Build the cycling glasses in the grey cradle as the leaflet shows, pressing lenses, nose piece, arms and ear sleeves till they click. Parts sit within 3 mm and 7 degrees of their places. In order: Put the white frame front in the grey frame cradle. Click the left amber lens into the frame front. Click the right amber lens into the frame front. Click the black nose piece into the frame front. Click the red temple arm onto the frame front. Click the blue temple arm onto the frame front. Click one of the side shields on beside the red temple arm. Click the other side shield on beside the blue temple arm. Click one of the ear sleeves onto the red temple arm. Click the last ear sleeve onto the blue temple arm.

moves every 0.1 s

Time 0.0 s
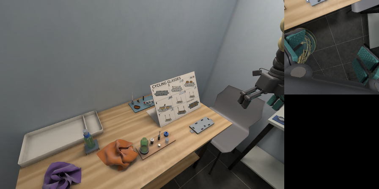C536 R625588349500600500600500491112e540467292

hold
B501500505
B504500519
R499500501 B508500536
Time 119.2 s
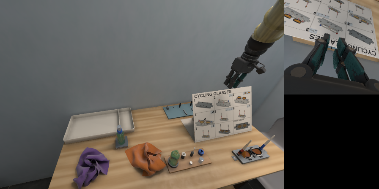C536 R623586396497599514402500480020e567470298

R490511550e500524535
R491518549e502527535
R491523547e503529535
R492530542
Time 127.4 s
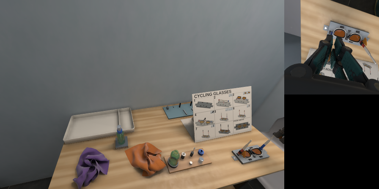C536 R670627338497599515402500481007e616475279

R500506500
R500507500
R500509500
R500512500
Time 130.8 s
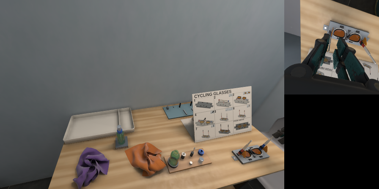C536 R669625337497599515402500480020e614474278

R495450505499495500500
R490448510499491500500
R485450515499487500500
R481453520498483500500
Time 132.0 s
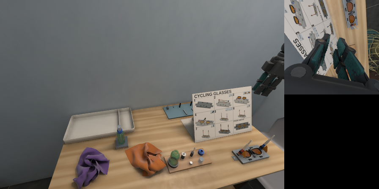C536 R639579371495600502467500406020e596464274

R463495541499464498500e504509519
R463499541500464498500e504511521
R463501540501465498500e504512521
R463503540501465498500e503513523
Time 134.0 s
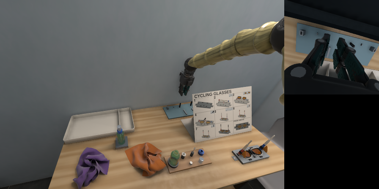C536 R577634438498600510598500518020e598513332

R498543501
R499530500
R500515499
hold
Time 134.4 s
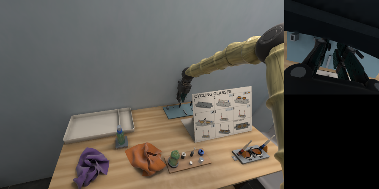C536 R576648439498599510598500519020e597521337

hold
hold
hold
R499507499
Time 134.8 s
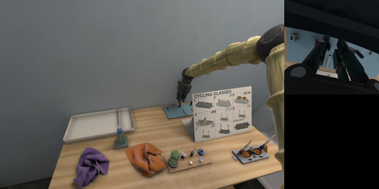C536 R576648439498599511598500519020e597521337

R498513499
R499515499
R500512500
R500510500
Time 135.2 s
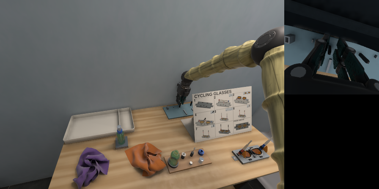C536 R576654438498599510598500519020e597524338

R500508500
R499505500
hold
hold
hold
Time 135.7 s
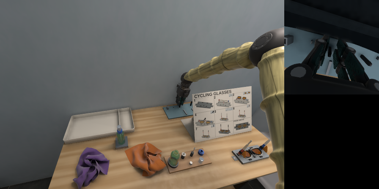C536 R576656438498599510598500519020e596525339

R500500500500500500480
hold
hold
hold
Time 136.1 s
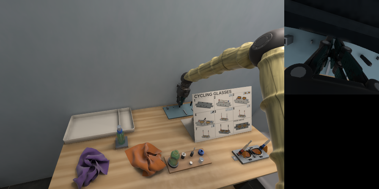C536 R576656438498599510598500519006e597525339

hold
hold
R500491499e503495497
R500480499e504489493
R500467499e503483490
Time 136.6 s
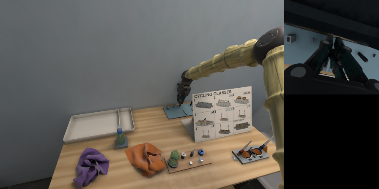C536 R576650438498599511598500519006e597523338

R500459498e503478486
R501452497e503474483
R502448495e504472481
R504446492e506471479
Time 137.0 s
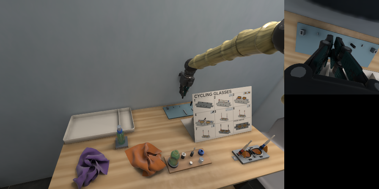C536 R577629436498599511598500519006e599511330

R506448489e507472477
R508449486e508473475
R510451483e510473473
R512453479e512473470
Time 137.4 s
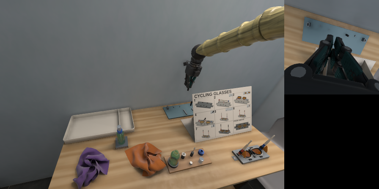C536 R581607430498599511598500519006e603499319

R515455475e514474468
R518460470e516475464
R520464466e517477462
R522470462e519479460
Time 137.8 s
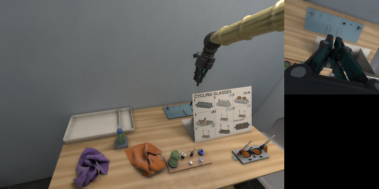C536 R589590416497599511598500519006e610487303

R524475459e521481458
R525481457e522484457
R526485456e522487457
R527490455e522490457
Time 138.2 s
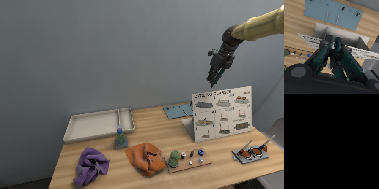C536 R600582398497599511598500519006e620480284

R527494454e522493456
R528498454e521496456
R528501454e521498457
R527504454e521499457
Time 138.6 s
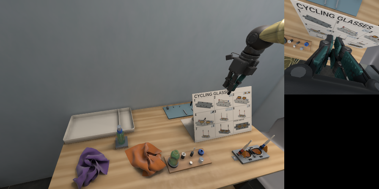C536 R612582378497599511598501519006e630478264

R525506456e518501460
R517506471e511502474
R508504487e504501490
R503503495e501500497
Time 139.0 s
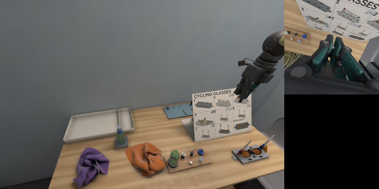C536 R619584367497599511598501519006e635478252

R502502495499500499500e502500497
R503501494
R503502494
R502502495
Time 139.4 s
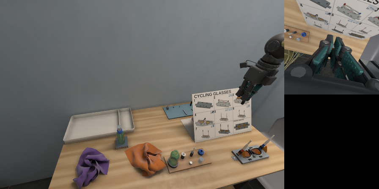C536 R620585365498599510598500519006e636479250

R502502495e507505494
R499504494499499501500e524520494
R497506494498498501500e544540493
R501504495e555554492
